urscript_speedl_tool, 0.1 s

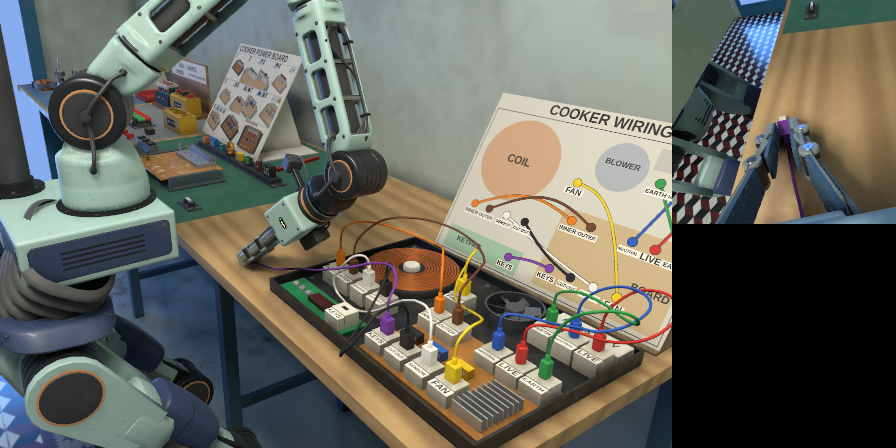R -141 433 934, -60 65 47, 61 0 79, 15. Base. Camera 1257, 0 38 93, 100 0 0

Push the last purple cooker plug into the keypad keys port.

speedl(in_tool([0.029, -0.009, -0.042, 0.02, -0.02, -0.05]), a=5)
rq_move(255)
set_base([0.000, 0.000, 0.00])
